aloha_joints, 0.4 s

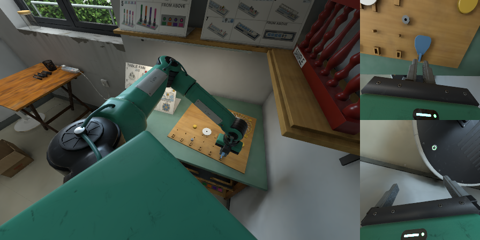R joints -52 10 -5 78 8 -26 44, -81 -305 435, 0 1 -100, 64 77 1, 110. L joints 85 33 -114 109 -103 67 96, 492 123 847, 0 0 -100, 28 -96 0, 14. Torso joints 684. Base. Head 46 49. Camera 106 56 1473, 46 47 -75, 72 -70 0
[1.485, 0.577, -1.987, 1.909, -1.805, 1.162, 1.684, 0.13, -0.901, 0.182, -0.085, 1.367, 0.132, -0.453, 0.765, 1.00, 0.684, 0.000, 0.000, 0.000, 0.800, 0.848]

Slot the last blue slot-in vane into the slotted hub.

[1.485, 0.581, -1.988, 1.915, -1.809, 1.162, 1.685, 0.13, -0.901, 0.182, -0.085, 1.367, 0.132, -0.453, 0.765, 1.00, 0.684, 0.000, 0.000, 0.000, 0.799, 0.849]
